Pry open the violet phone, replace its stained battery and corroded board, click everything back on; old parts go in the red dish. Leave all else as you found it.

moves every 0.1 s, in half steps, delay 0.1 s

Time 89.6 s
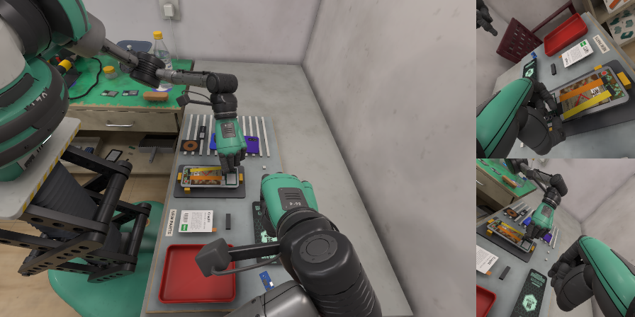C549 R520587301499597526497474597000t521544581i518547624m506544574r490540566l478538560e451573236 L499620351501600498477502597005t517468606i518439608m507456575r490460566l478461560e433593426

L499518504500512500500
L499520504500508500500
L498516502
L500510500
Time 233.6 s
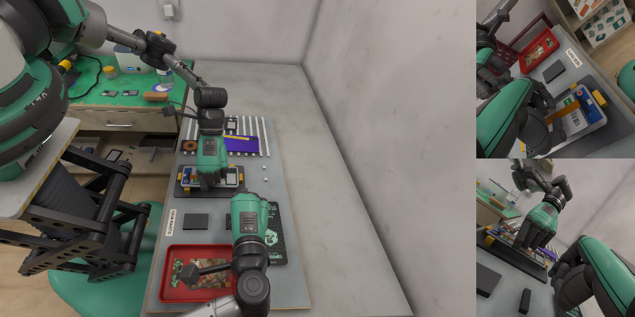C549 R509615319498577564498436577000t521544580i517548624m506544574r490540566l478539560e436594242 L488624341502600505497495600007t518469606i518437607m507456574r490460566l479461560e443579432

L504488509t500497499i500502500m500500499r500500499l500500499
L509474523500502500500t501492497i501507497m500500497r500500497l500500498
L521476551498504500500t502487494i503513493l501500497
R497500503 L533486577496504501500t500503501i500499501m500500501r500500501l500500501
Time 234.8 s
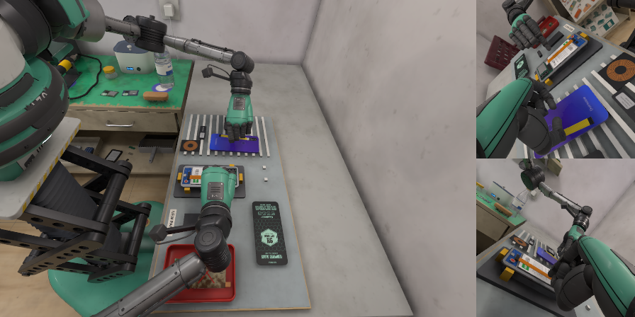C549 R490617339498577564498436577000t521544580i517548624m506544574r490540566l478539560e426598242 L506621383501600497506503600006t517468606i518438608m507456574r490460566l479461560e435572443

R485508515 L505518513
hold
R500500500
hold
hold
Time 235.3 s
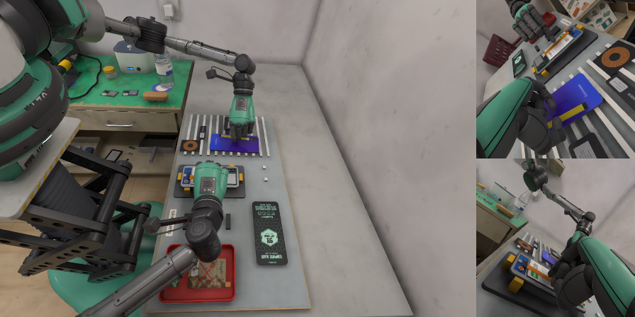C549 R488618341498577564498436577000t521544580i517548624m506544574r490540566l478539560e425599242 L507624385501600498506502600006t517468606i518438608m507456574r490460566l479461560e435572443

hold
L500498498
hold
L498498498
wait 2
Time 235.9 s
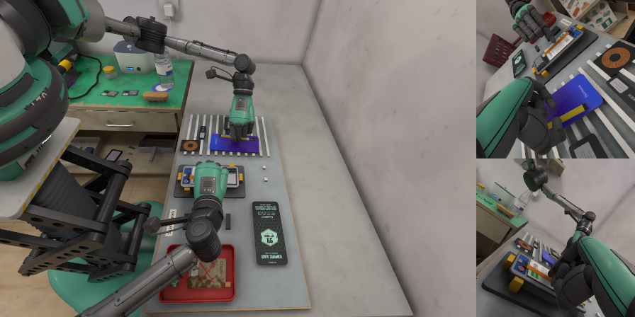C549 R488618341498577564498436577000t521544580i517548624m506544574r490540566l478539560e425599243 L506623385501600498506502600006t517468606i518438608m507456574r490460566l479461560e435572443

hold
R500506498 L500504508498506502500
R500512498 L501510514498512502500
R500512500 L502514510
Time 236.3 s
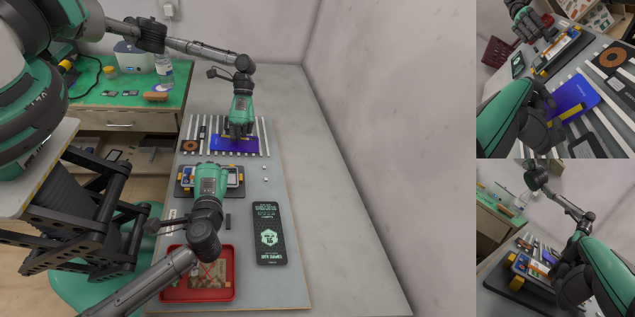C549 R488619340498577564498436577000t521544580i517548624m506544574r490540566l478539560e425599243 L506624386500600497509503600006t517468606i518438608m507456574r490460566l479461560e436572443

R498510500 L500514502
R498514500 L500512500
R500518500 L500508500
R500520500
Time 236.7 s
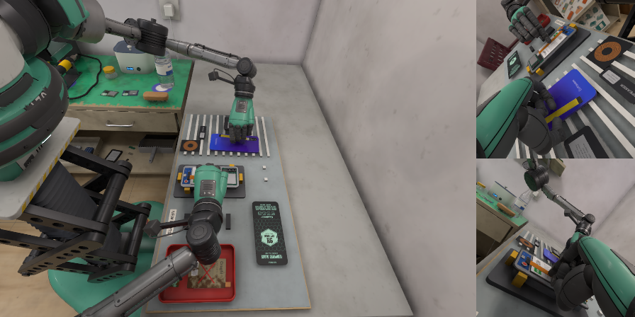C549 R488620340498576565497435576000t521544580i517549625m506544574r490540566l478539560e425600243 L506627387499600497511503599006t517468606i518438608m507456574r490460566l479461560e436573442

R498522502
hold
Ri501496499
Ri501495498
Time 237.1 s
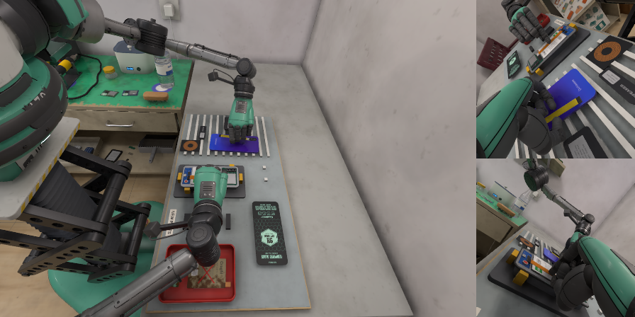C549 R488620340498576565497435576000t521544580i517551626m506544574r490540566l478539560e424600243 L506627386500600497511503599006t517468606i518438608m507456574r490460566l479461560e436573442

R499520504i501494498
R499518504 Lt500497500i500503500
R499502504i501494498 Lt500495500i500505500
R500482500
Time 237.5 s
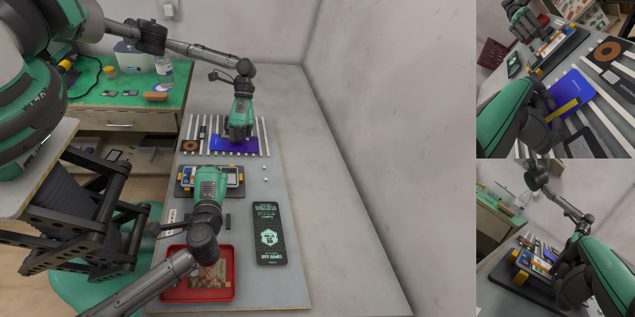C549 R488620340498576565498435576000t521544580i517551625m506544574r490540566l478539560e424600243 L506627387500600497511503599002t517466606i518441608m507456574r490460566l479461560e436574442

R508472480i501494498 Li501505500
R516472452 Li501505500
R521484426i500501500 Lt500502499i500501499
R524494411i500502501 Lt500499498i500503498m500500497r500500497l500499498
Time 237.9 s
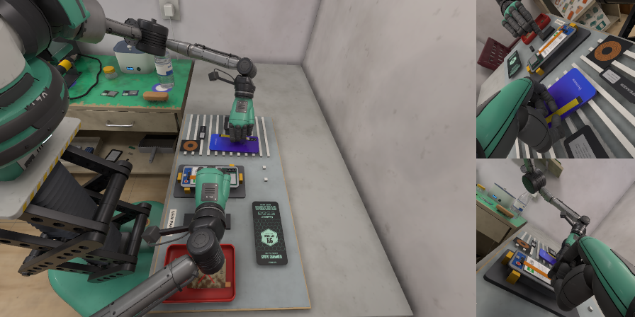C549 R491615331498577564498436577000t521544580i518545623m506544574r490540566l478539560e424597239 L506627387500600497511503599000t518464606i519444608m507456574r490460566l479461560e436573442

R521498424e498480472 Li500502498l501500497
R515500448 Lt501497499i501503499m500500497r500500497l501500497
R509500474 Lm500500497r500500497l501499498
R502500491 Lm500500497r500500497l501500498
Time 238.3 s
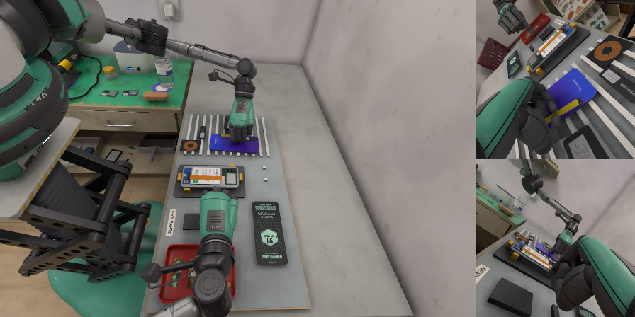C549 R494615319498576565498435576000t521544580i518547624m506544574r490540566l478539560e423594234 L506627387499600497511503599000t518464605i519444607m507456571r490460563l479461557e436574442

Ri500501500 Li500503499m500500497r500500497l500500498
hold
Lm500500497r500499498l500499498
Ri499502501 L500498500
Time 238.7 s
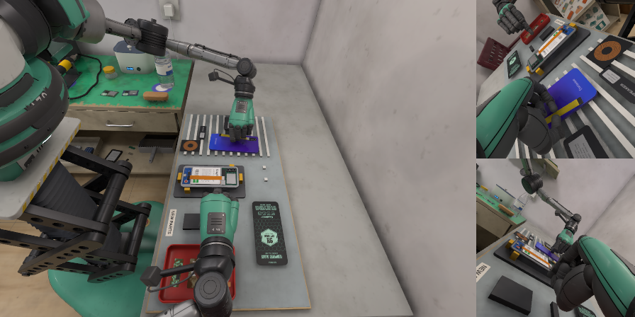C549 R494615318498576564498436576000t521544580i518546624m506544574r490540566l478539560e423594234 L506627387499600497511503599000t518464606i519445608m507456567r490460560l479461554e436574442

Ri499502501 L500496500
L500490500m500499499r499499499l500499499
L500484498
L496474491500498500500
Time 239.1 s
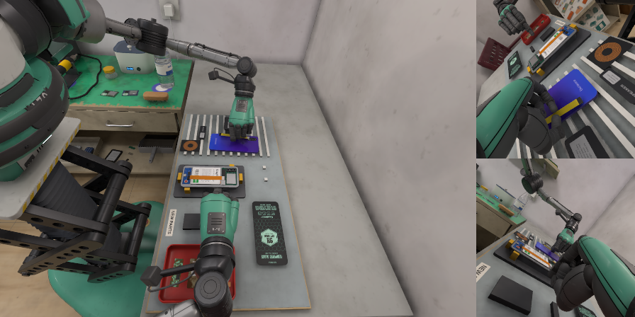C549 R494615318498576564498436576000t521544580i517547624m506544574r490540566l478539560e423594234 L506626387499600497511503599000t518464606i519445608m507456565r490459558l479459553e436573442

L490466480
L478468456500496500500e496488509
L468478429500492500500
L462488418500492500500
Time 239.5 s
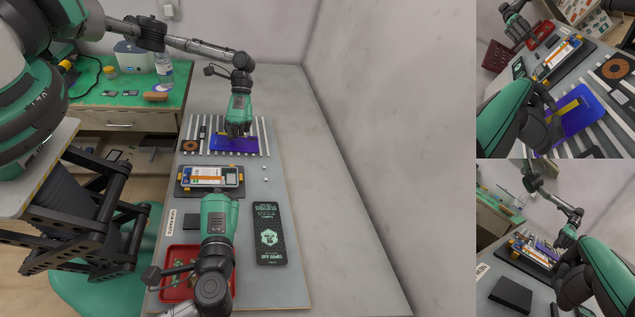C549 R494615318498576564498436576000t521544580i517547624m506544574r490540566l478539560e423594234 L503619380500600497509503600000t518464606i519445608m507455565r490458558l478459553e436571443

L459496415498492500500
L461498414498492500500
L461498414500492500500
L459500415500492500500
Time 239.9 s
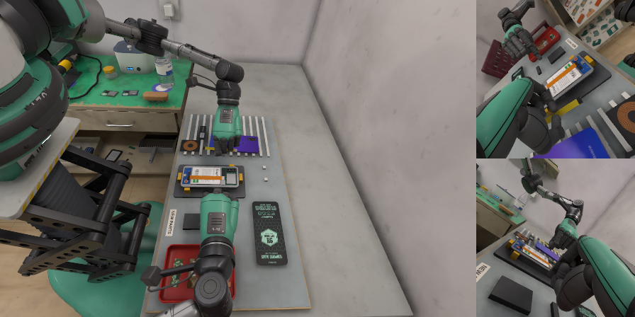C549 R494615318498576564498436576000t521544580i517547624m506544574r490540566l478539560e423594234 L495619361500600497503503600000t518464606i519445608m507455565r490458558l478459553e436574442

L462504420498494500500
L471512441498496500500
L482516465500496500500
L493512485
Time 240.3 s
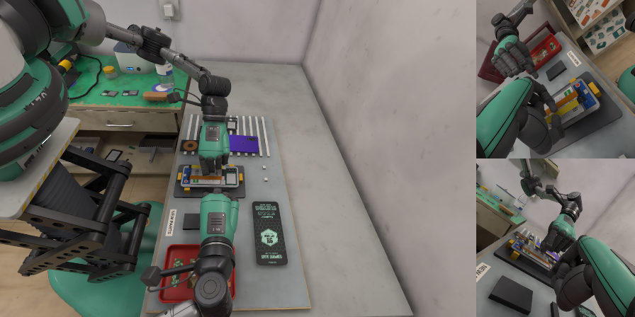C549 R494615318498576564498436576000t521544580i517547624m506544574r490540566l478539560e423594234 L488620347499600498498502600000t518464606i519445608m507455565r490458558l478459553e438578437

hold
L500500500
hold
L500500500
L502506500503500497500
L502510498505498495500e506496499
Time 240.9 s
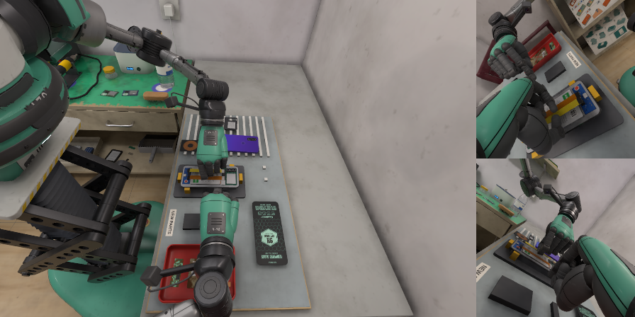C549 R494615318498576564498436576000t521544580i517547624m506544574r490540566l478539560e423594234 L487622345500600497497502600000t518464606i519445608m507455565r490458558l478459553e438579436

L500510498505498497500
L500508500
hold
L500502500
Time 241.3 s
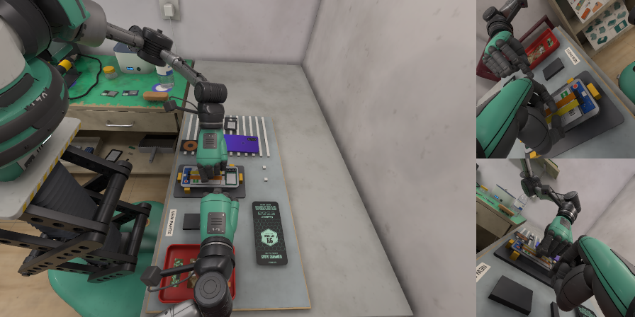C549 R494615318498576564498436576000t521544580i517547624m506544574r490540566l478539560e423594234 L487623345502600501497499600000t518465606i519445607m507455565r490458558l478459553e439578436

hold
hold
Lt500499499i500501499
Lt500499500i500500501
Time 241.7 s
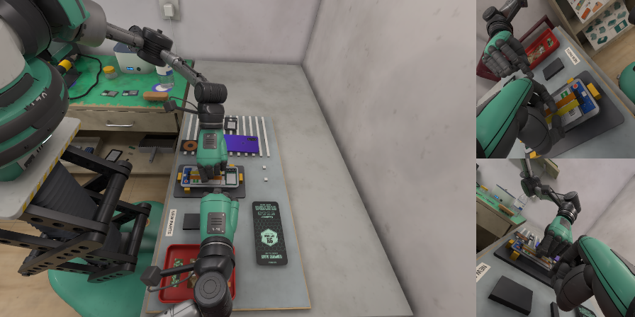C549 R494615318498576564498436576000t521544580i517547624m506544574r490540566l478539560e423594234 L487624345502600501497499600000t518465606i519445607m507455565r490458558l478459553e439578436

Lt500501500i500499500
Lt500502500i500498500
Lt500503500i499497500
Lt500504500i499496500
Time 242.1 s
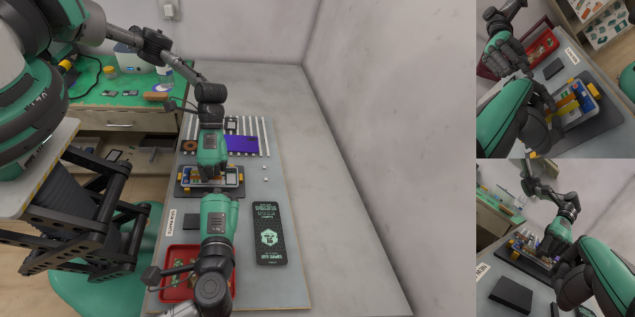C549 R494615318498576564498436576000t521544580i517547624m506544574r490540566l478539560e423594234 L487624345502600501497499600001t518466606i519444606m507455565r490458558l478459553e439578436

Lt500501500i499495501
hold
hold
Li499497501
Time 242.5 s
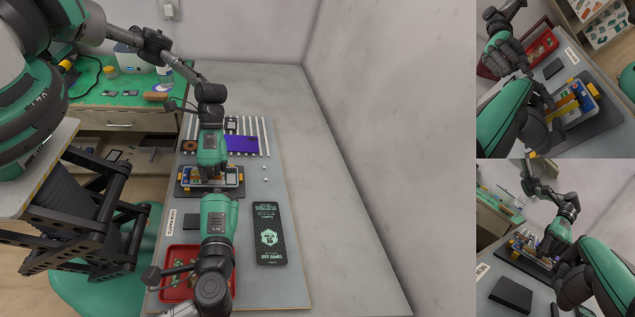C549 R494615318498576564498436576000t521544580i517547624m506544574r490540566l478539560e423594234 L487624345502600501497499600005t518468606i518441606m507455565r490458558l478459553e439578436

Li499498502
hold
hold
hold
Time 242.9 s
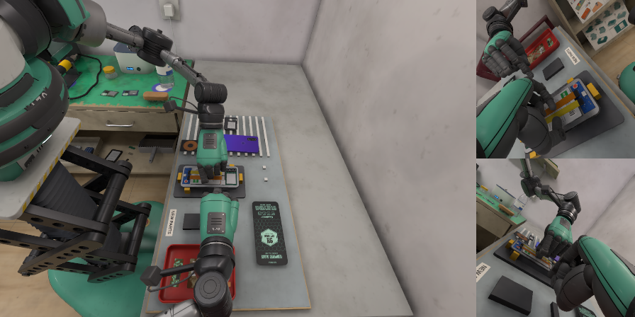C549 R494615318498576564498436576000t521544580i517547624m506544574r490540566l478539560e423594234 L487624345502600501497499600005t518468606i518440607m507455565r490458558l478459553e439578436

L500496500t500501500i499497501
L508492500
L546492503496500501500i500498500m500500501r500500501l500500501
L579494504492500502500m500501505r500500502l500501504
L562500503m500500506l500501503
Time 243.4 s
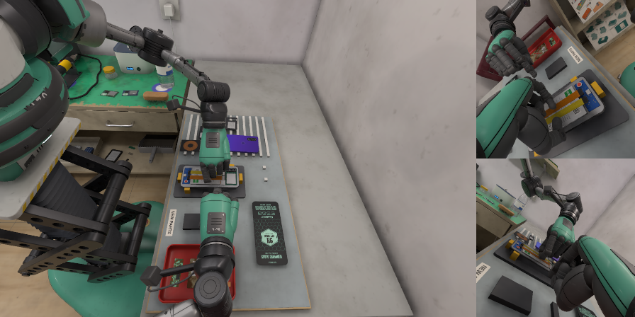C549 R494615318498576564498436576000t521544580i517547624m506544574r490540566l478539560e423594234 L494622346501600499497501600007t518468606i518437608m507455565r490459558l478459553e443578433

L523506501498500500500m500500506r501503504l500500503
L502506500m499501505r501502504l500500502
L498504500
L498504502m500500502r500499503l501502503
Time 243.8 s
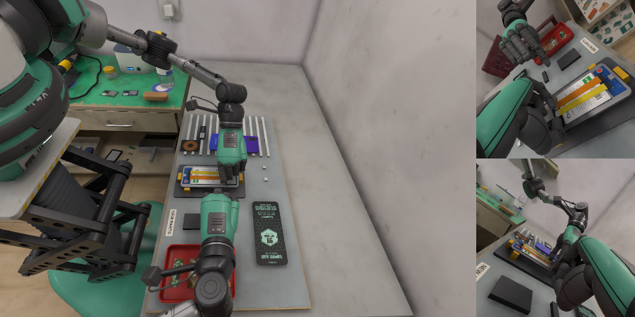C549 R494615318498576564498436576000t521544580i517547624m506544574r490540566l478539560e423594234 L499623346500600497497503600007t518468606i518437608m507456572r490461562l478459557e444579431

L499502506m500500501
L500502508
L500502508
Li500501500
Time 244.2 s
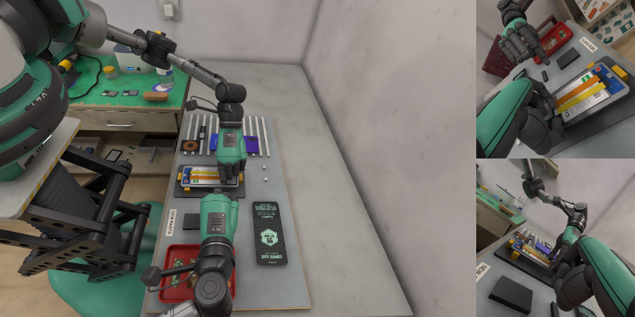C549 R494615318498576564498436576000t521544580i517547624m506544574r490540566l478539560e423594234 L499623347501600497497503600007t518468606i518437608m506457574r491460565l479461559e443579432

hold
L498500498
L499500496
L499494496
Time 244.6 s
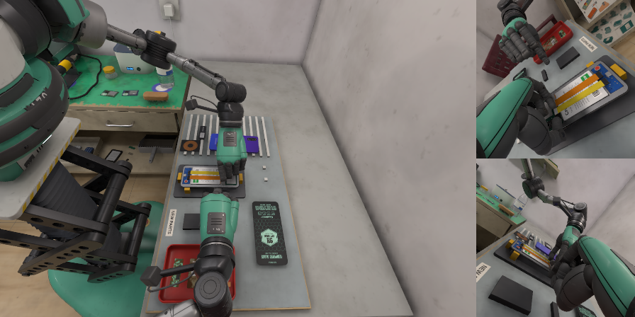C549 R494615318498576564498436576000t521544580i517547624m506544574r490540566l478539560e423594234 L499624347501600497496503600006t518468606i518437607m506457574r491460565l479461560e443579432

L499488496i499500501
L500488498
hold
hold
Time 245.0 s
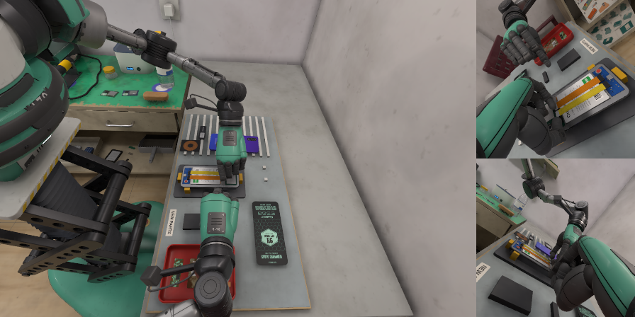C549 R494615318498576564498436576000t521544580i517547624m506544574r490540566l478539560e423594234 L499622346501600497497503600006t518468606i518437608m506457574r491460565l479461560e443578432

Li500500499
Lt500503500i500498499
L497494507500492500500t500505501i500496500
L495488515500484500500
L488488529500474500500
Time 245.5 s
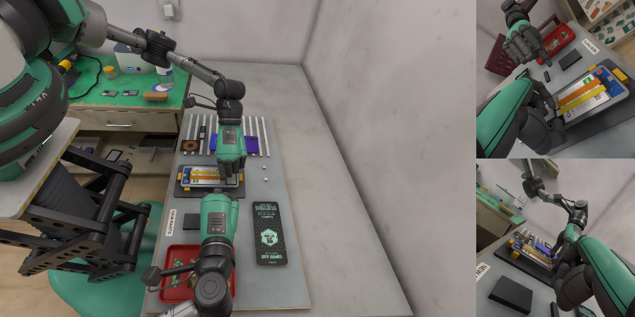C549 R494615318498576564498436576000t521544580i517547624m506544574r490540566l478539560e423594234 L499621347501600497493503600011t518472606i518435608m506457574r491460565l479461560e443578433

R498500502 L482490541500466502500
R496500517 L481494545500462502500
R491500537 L483496545500462500500
R486500560 L483498545500462500500
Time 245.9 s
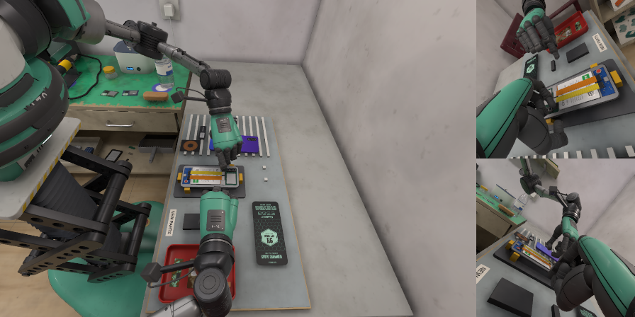C549 R494615321498576564498436576000t521544580i517547624m506544574r490540566l478539560e424595235 L495619356501600497468503595013t518473607i518434608m506457574r491460565l479461560e435576441

R481502576 L481498547500462500500
R479502582 L481500547500462502500
R480504580500500500500 L481500545500462502500
R485508563 L481500545500462502500e462466531
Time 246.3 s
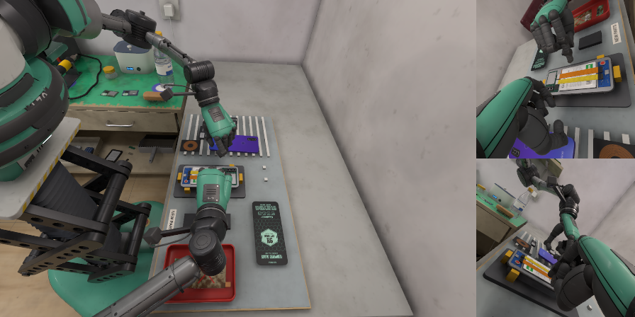C549 R489616339498577564497436577000t521544580i517547624m506544574r490540566l478539560e426599242 L491619367501600498439502579013t518473607i518434608m506457574r491460565l479461560e422569452

R490510539 L481500545500462502500
R496506517 L483500545502462502500
R499502504 L483498545502462500500
L481500545500462500500
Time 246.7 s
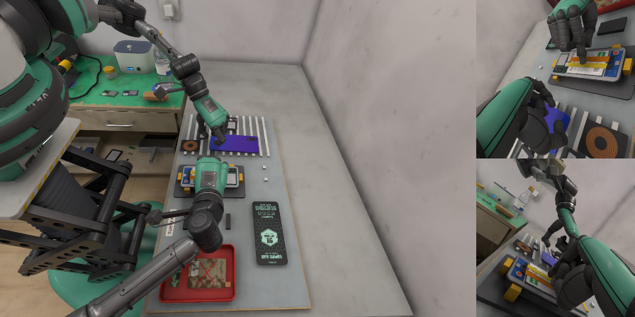C549 R488618345498577564497436577000t521544580i517547624m506544574r490540566l478539560e426601245 L488619376501600499421501562013t518473607i518434608m506457574r491460565l479461560e416564456

L481500545500462502500
R500500500 L481500545500462502500
L483500545500462502500
L481502545500462502500
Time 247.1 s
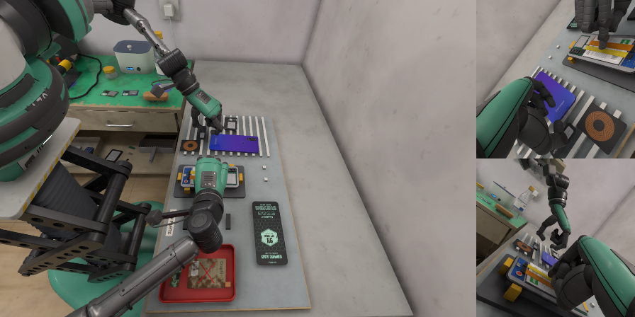C549 R488618344498577564498436577000t521544580i517547624m506544574r490540566l478539560e426601245 L484619385501600499407501537013t518473607i518434608m506457574r491460565l479461560e409556460

L481504543502462502500
L483508543502462502500
L484514540500464502500
L489520527500472500500
